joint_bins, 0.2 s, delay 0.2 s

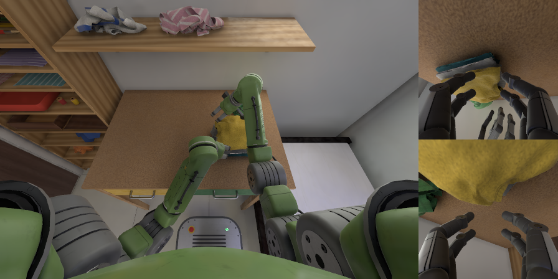R joints -7 4 57 58 59 -120 -84, 620 -56 947, 32 34 -88, -74 68 0, 49, tips 19 -32 147, 18 32 147, -18 33 146, -18 -33 147. L joints -39 -17 34 114 33 -122 -35, 437 -34 918, 52 -20 -83, 36 93 -1, 47, tips 19 32 147, 18 -31 147, -18 -31 147, -18 31 147. Torso joints 679. Base. Head 0 57. Camera 102 0 1512, 54 0 -84, 0 -100 0

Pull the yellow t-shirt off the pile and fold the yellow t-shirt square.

119 128 123 131 107 145 142 94 128 128 128 128 128 128 128 128 128 128 128 128 138 134 131 119 138 123 122 94 128 128 128 128 128 128 128 128 128 128 128 128 128 128 128 128 128 128
